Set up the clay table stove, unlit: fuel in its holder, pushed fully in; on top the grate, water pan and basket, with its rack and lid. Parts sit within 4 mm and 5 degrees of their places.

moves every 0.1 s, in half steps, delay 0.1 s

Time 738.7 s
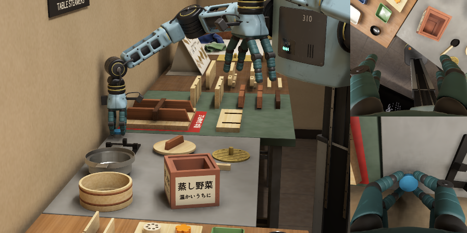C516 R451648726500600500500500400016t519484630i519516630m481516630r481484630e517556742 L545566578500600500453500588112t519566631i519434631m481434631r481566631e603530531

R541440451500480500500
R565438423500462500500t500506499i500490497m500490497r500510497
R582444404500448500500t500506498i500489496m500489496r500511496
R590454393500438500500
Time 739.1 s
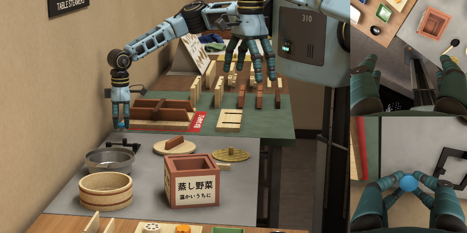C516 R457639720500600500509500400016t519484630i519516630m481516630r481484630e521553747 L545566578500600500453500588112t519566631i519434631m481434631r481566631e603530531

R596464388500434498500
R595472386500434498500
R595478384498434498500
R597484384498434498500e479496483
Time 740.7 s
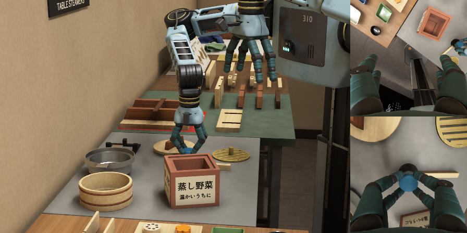C516 R512640652500600501598500480015t519484630i519516630m481516630r481484630e506558723 L545567577500600500453500588112t519566631i519434631m481434631r481566631e603530532

hold
hold
hold
hold
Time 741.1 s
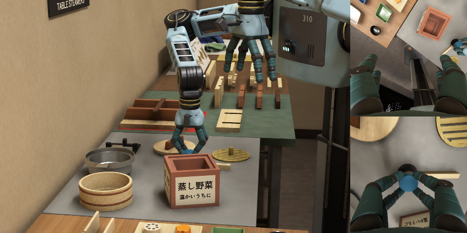C516 R512641652500600500598500480015t519484630i519516630m481516630r481484630e506559723 L545566577500600500453500588112t519566631i519434631m481434631r481566631e603530532

hold
R502498502
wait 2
R500504500
R498510500500500498500
R498518500
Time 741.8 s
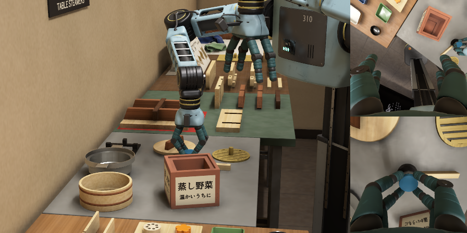C516 R512641652500600500598500480015t519484630i519516630m481516630r481484630e506559722 L545566577500600500453500588112t519566631i519434631m481434631r481566631e603530531

R500522502t499506498i501490496m501489496r501512495
R502522502
R502518502
hold
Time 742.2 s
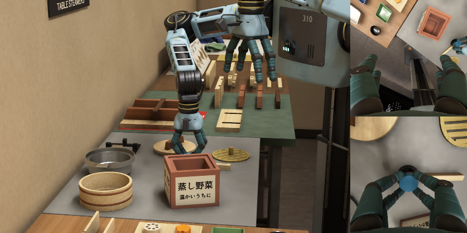C516 R511645652501600500598499480015t518484630i519516630m481516630r481484630e507560722 L545566577500600500453500588112t519566631i519434631m481434631r481566631e603530531

R502506502t500504499i501492498m501492497r501508497
Rt500502499i500497499m500497499r500503499
Rt500499500i500501500m500501500r500499500
Rt500497500i500503500m500503500r500497500
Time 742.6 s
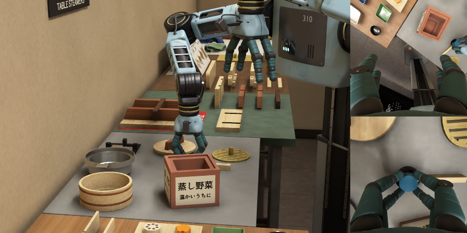C516 R512646652501600500598499480017t519484630i519516630m481516630r481484630e507561722 L545566577500600500453500588112t519566631i519434631m481434631r481566631e603530531

R502498500t500495500i500505500m500505500r500495500 L502500502t500494500i500506500m500506500r500494500
R502486500t500489500i500511500m500511500r500489500 L502510512500498500500t500488500i500512500m500512500r500488500
R498468502t500493500i500508500m500508500r500492500 L500522524500492500500t500488500i500512500m500512500r500488500
R482446515500508502500t500485500i500516500m500516500r500484500 L497542545500476500500t500489500i500511500m500511500r500489500
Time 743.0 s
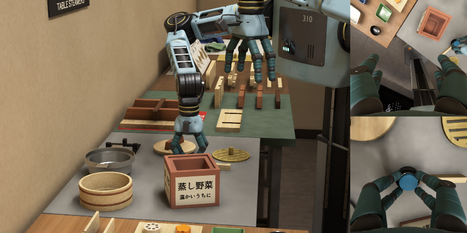C516 R512646652501600500598499480028t519478630i519522631m481522631r481478630e507561722 L545567578500600500453500588104t519560631i519439631m481439631r481561631e603530532

R459434533500516502500t500483500i500518500m500518500r500482500 L493558562500456500500t500489500i500511500m500511500r500489500
R429442554500528500500 L493566572500438500500t500489500i500511500m500511500r500489500
R408460571500538500500t500492500r500491500e526468561 L491568574500428500500t500489500i500511500m500511500r500489500
R393478581500546500500 L491566572500422502500t500489500i500511500m500511500r500489500
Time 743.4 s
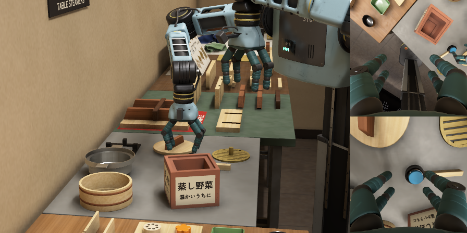C516 R506636656500600500596500473064t519460631i519539631m481539631r481461631e509556728 L544576586501600500435501576076t519545631i519453631m481453631r481547631e597532534

R386490585500548500500 L493568570500420502500t500489500i500511500m500511500r500489500
R386494587500550500500 L492566568500420502500t500488500i500511500m500511500r500489500
R386496585500548502500 L494566568502420502500t500488500i500512500m500512500r500488500
R388496584502548502500 L495566570502420500500t500492500i500512500m500512500r500488500e447508537
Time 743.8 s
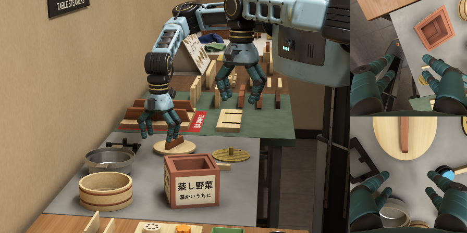C516 R484634672501600499583499445070t519457631i519543631m481543631r481457631e514553738 L542589600500600499406501534046t519529631i519467632m481467632r481533632e586534540

R388498584502548502500 L495566570502418500500t500494500i500506500m500506500r500494500e446512541
R391502582502542502500 L493566570500418500500i500506499m500506499r500494499
R402508574500532502500 L492566568500420502500t500496499i500505499m500505499r500495499
R431520551500520502500 L492566568500420502500t500493498i500511497m500511497r500489497
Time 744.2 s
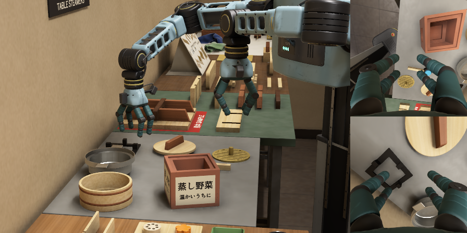C516 R465634686501600500566499425070t519457631i519543631m481543631r481457631e514553739 L540600612501600499401501487030t519522631i519476631m481476631r481524631e576536547

R464526528 L494566568500420502500t500498499i500502499m500502499r500498499
R489522508 L494566568502420502500t500502501i500499501m500499501r500501501
L495566570502420502500
R502502500 L494566568502420502500
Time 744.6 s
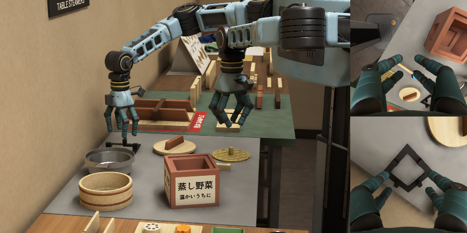C516 R458637691501600499561499421070t519457631i519543631m481543631r481457631e513554737 L539610622501600499414500449022t519519630i519481630m481481630r481519630e570540554

L494566568500418502500
L492566568500418502500
L492568568500420502500
L493576572500432502500
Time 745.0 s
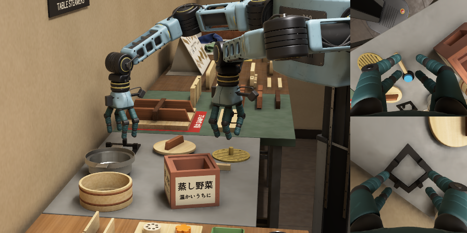C516 R458638692500600500561499421070t519457631i519543631m481543631r481457631e513554737 L537622634500600499447500415026t519521632i519479631m481479631r481521631e563546565

L495580570502446502500
L496572551502468502500
L498556529502484502500
L501532508
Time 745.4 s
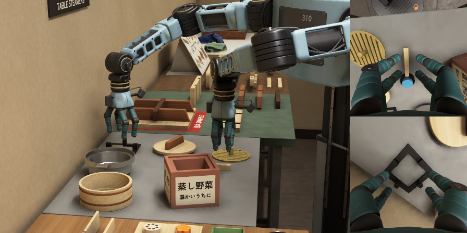C516 R458638692500600500561499421070t519457631i519543631m481543631r481457631e513554737 L536636647500600500480500402026t519521632i519479631m481479631r481522631e559557578

L502516500
hold
L502500500500500500500
hold
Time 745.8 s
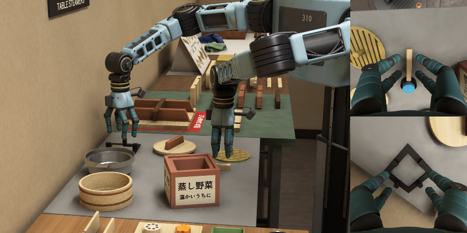C516 R458638691500600500561500421070t519457631i519543631m481543631r481457631e513554737 L536639647500600500481500402026t519521632i519479631m481479631r481522631e559558579

hold
L502506498
L502514498
L502528498
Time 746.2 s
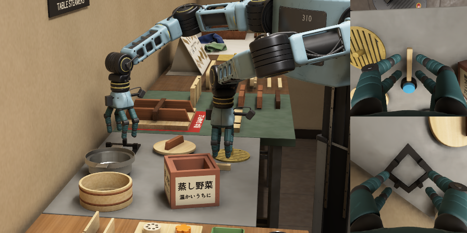C516 R458638692500600500561499421070t519457631i519543631m481543631r481457631e513554737 L536639647500600500481500402026t519521632i519479631m481479631r481521631e559558579

L502538498
L502544498
L502542500t500494500i500506500m500506500r500494500
L504532499
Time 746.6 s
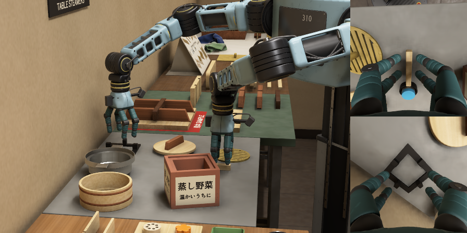C516 R458638691500600500561499421070t519457631i519543631m481543631r481457631e513554737 L535645647500600500481500402026t519521632i519479631m481479631r481521631e560561580

L504520499t500494500i500506500m500506500r500494500
Lt500494500i500506500m500506500r500494500
Lt500494500i500506500m500506500r500494500
Lt500496498i500506498m500506498r500494498
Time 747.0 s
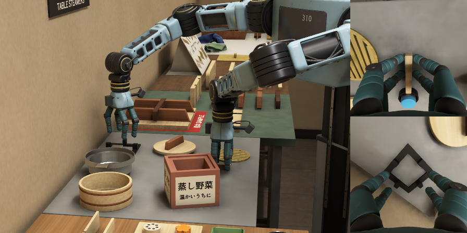C516 R458638691500600500561499421070t519457631i519543631m481543631r481457631e513554737 L536650647500600500481500402013t519514632i519485632m481485631r481515631e560564581

Lt500489494i500517492m500517492r500484492
Lt500484491i500525486m500525486r500476486
L502500500t500485493i500522488m500522489r500479489
Lt500485493i500524488m500523488r500477488
L502498500t500483492i500526486m500525486r500475486
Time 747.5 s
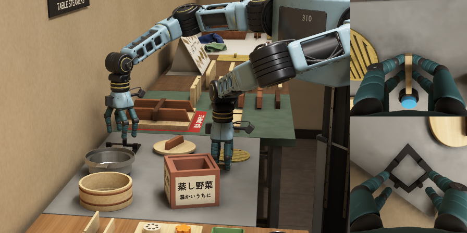C516 R458638691500600500561499421070t519457631i519543631m481543631r481457631e513554737 L536650647500600500481500402008t519512630i519487631m481488631r481512631e560564581

L504490499i500526485m500526485
L504478497
L508458489e496472486
L515438477
